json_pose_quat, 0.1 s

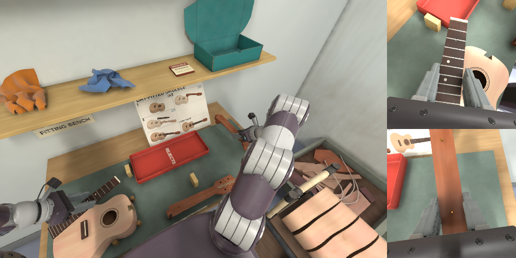R 427 -521 117, 71 12 -70, 15 -99 -2, 38. L 385 211 174, 24 -60 -77, -92 -38 0, 40. Base. Camera 12 -38 799, 60 -31 -74, -46 -89 0
{"right": {"position": [0.427, -0.521, 0.117], "rotation": [0.037, -0.919, -0.064, -0.387], "gripper": 0.038}, "left": {"position": [0.385, 0.211, 0.174], "rotation": [0.192, 0.781, -0.522, 0.283], "gripper": 0.040}, "base": [0.000, 0.000, 0.000]}

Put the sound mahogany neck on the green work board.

{"right": {"position": [0.423, -0.469, 0.123], "rotation": [0.066, -0.916, -0.131, -0.374], "gripper": 0.029}, "left": {"rotation": [0.193, 0.781, -0.522, 0.284], "gripper": 0.001}}
